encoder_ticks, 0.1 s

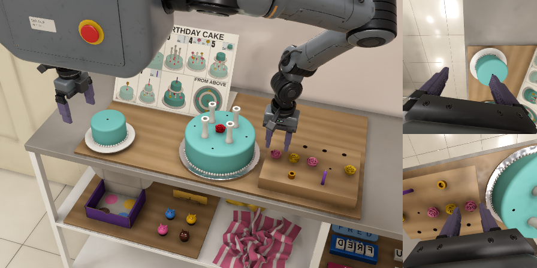R joints 59 62 -111 98 -43 -20 122, 324 -374 117, 0 0 -100, 2 100 0, 43. L joints 55 54 -106 124 -59 -40 48, 229 214 185, -1 -5 -100, 98 -22 0, 94. Torso joints 729. Base. Camera -750 -444 1054, 73 21 -65, 28 -96 1
2720,2748,781,3162,1563,1820,3431,43,2674,2659,841,3463,1382,1598,2599,94,729,0,0,2048

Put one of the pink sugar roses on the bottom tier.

2706,2735,781,3141,1578,1823,3424,43,2674,2660,841,3463,1382,1598,2599,94,729,0,0,2048
